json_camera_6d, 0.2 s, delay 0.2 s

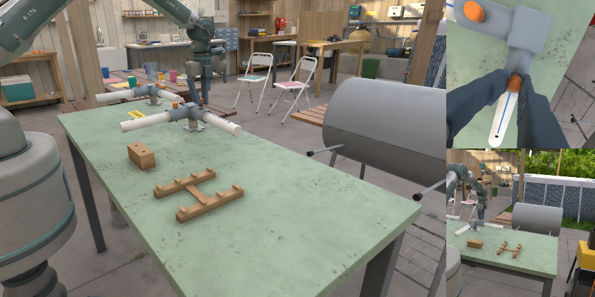R -73 -178 1085, 2 91 41, 80 -26 53, 17. Base. Camera 405, -3 -91 -41
{"arm": {"position": [-0.073, -0.178, 1.085], "rotation": [-0.593, -0.323, 0.737, 0.805, -0.259, 0.534], "gripper": 0.017}, "base": [0.000, 0.000, 0.000]}

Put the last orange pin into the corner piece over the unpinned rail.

{"arm": {"position": [-0.073, -0.171, 1.088], "rotation": [-0.593, -0.319, 0.740, 0.805, -0.257, 0.535], "gripper": 0.000}, "base": [0.000, 0.000, 0.000]}
